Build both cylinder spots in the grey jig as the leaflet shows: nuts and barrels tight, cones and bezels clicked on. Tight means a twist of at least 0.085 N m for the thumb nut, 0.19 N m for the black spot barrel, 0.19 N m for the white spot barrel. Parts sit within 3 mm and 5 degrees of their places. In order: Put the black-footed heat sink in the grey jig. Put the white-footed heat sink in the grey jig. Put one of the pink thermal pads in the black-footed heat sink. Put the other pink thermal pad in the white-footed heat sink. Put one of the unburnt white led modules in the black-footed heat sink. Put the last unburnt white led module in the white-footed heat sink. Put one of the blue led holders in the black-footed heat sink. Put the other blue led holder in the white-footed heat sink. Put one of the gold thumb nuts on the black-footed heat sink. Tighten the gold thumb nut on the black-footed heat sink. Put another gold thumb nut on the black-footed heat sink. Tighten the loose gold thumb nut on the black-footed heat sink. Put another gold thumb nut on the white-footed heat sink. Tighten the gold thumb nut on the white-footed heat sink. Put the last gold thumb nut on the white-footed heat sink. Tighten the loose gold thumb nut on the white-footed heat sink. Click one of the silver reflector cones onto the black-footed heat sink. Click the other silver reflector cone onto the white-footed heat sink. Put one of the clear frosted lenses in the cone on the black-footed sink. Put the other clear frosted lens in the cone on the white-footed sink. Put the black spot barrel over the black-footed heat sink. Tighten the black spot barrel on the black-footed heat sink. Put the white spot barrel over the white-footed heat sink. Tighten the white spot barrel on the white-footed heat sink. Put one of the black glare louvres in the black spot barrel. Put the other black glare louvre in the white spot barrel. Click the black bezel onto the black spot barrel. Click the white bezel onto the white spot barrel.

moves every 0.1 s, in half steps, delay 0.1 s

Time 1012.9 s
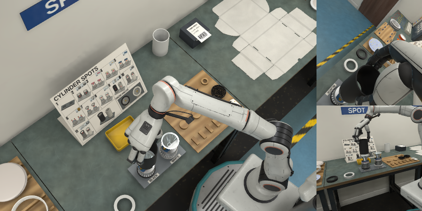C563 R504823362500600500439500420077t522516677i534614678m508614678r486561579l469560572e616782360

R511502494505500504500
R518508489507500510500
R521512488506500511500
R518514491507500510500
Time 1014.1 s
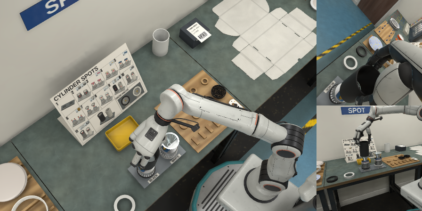C563 R506828361493600505439500421077t522516677i534614678m508614678r486561579l469560572e625780357

R490502511492500489500
R492502507493500490500
R498504504495500496500
R504504500
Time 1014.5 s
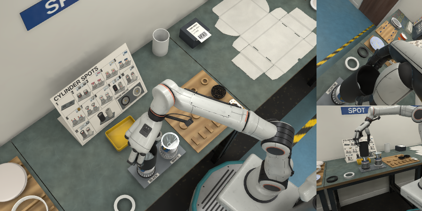C563 R504829363500600500439500420077t522516677i534614678m508614678r486561579l469560572e617782360

hold
hold
hold
R502508501500490500500
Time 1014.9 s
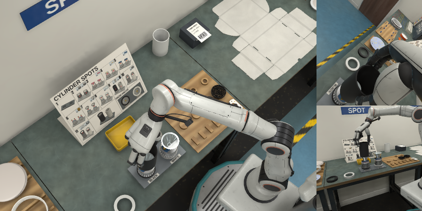C563 R504830363500600499439499420077t522516677i534614678m508614678r486561579l469560572e617782360

R502522501500480500500t500527496m500486497
R504534502500472500500
R504536500500468500500
R503538499500466500500
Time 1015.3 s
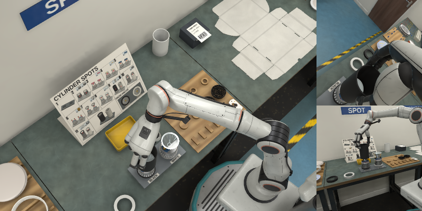C563 R505835363499600499453499412077t520516676i534614678m509615678r486561579l469560572e614783361

R502538501501466498500
R504538502501466498500
R504540500499466497500
R503538499498468499500
